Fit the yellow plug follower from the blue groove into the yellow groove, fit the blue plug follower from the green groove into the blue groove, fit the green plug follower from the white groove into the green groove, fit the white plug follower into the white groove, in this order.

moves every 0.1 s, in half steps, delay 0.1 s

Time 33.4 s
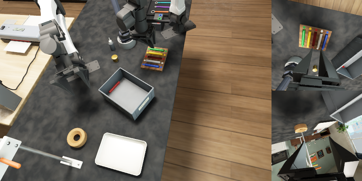C559 R422653336533558426594479526075 L506655393512599504470508405024

hold
hold
hold
hold
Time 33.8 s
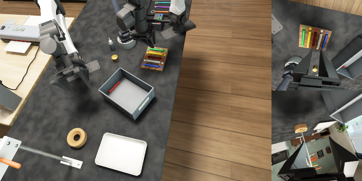C559 R422653336533558426594479526075 L506655393512599504470508405024

hold
hold
hold
hold
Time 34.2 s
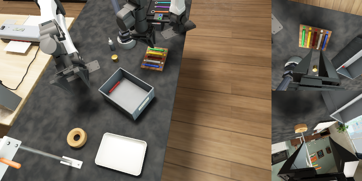C559 R422653336533558426594479526075 L506655393512599504470508405024

done
